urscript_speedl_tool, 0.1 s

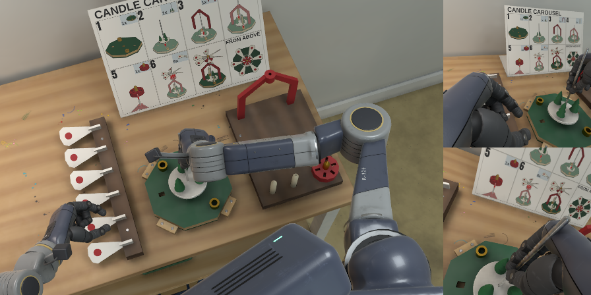R -95 1189 544, -21 97 -9, -4 8 100, 0, tips 15 40 124, 21 50 125, 4 52 126, -13 47 122, -28 49 109. L -253 1125 383, 65 70 28, 32 9 -94, 8, tips 15 -31 124, 16 -63 125, 6 -44 75, -10 -40 66, -21 -39 60. Base. Camera 1307, -1 90 44, 100 1 0

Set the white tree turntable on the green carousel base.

speedl(in_tool([-0.004, -0.013, 0.010, -0.13, 0.04, 0.01]), a=5) # right
rq_move(255) # right
set_thumb([0.000, 0.000, 0.000]) # right
set_index([0.000, 0.000, 0.000]) # right
set_middle([0.000, 0.000, 0.000]) # right
set_ring([0.000, 0.000, 0.000]) # right
set_little([0.000, 0.000, 0.000]) # right
speedl(in_tool([0.000, 0.000, 0.000, 0.00, 0.00, 0.00]), a=5) # left
rq_move(234) # left
set_thumb([0.000, 0.000, 0.000]) # left
set_index([0.000, 0.000, 0.000]) # left
set_middle([0.000, 0.000, 0.000]) # left
set_ring([0.000, 0.000, 0.000]) # left
set_little([0.000, 0.000, 0.000]) # left
set_base([0.000, 0.000, 0.00])
